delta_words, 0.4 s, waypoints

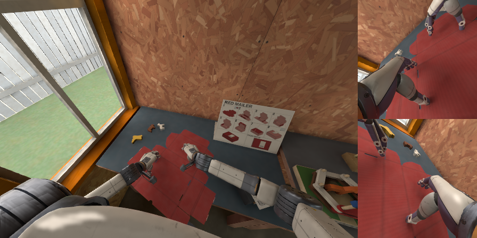R 54 724 367, -7 99 16, -39 -17 90, 96, tips 15 -10 123, 21 106 124, 4 106 125, -13 107 122, -28 104 102. L -150 725 312, 6 99 15, -38 16 -91, 96, tips 16 13 122, 21 -106 124, 4 -106 125, -13 -107 122, -28 -104 102. Camera 748, 0 72 70, 100 0 0

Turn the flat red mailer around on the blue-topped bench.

R right 16 down 2 away 52 cw 3t501502501r500500500l500500500 L right 37 down 2 near 8 tipaway 1 cw 6t501495501
